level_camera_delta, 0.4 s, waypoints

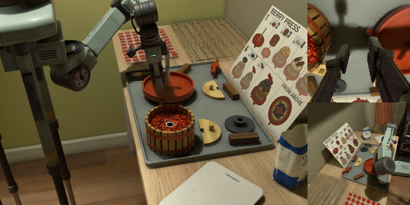R -9 622 1064, 13 99 1, -8 0 100, 29. Base. Camera 772, -2 56 83, 100 4 0

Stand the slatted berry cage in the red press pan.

R528491425500505496500 B500500500
